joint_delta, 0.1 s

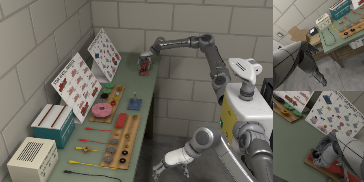R joints 64 109 -79 83 114 -40 -4, 522 -769 60, 2 1 -100, 98 -18 2, 39, tips 14 23 134, 26 78 135, 7 78 135, -11 45 68. L joints 18 89 21 137 89 -93 52, 461 401 202, 0 0 -100, -100 0 0, 104, tips 9 10 133, 25 -112 135, 7 -113 135, -11 -113 131. Torso joints 614. Base. Camera 610 1180 1083, -1 -85 -53, -100 2 0

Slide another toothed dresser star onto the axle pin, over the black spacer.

R500500500500500500500499t500500500i500500500m500500500r500499503 B500500500
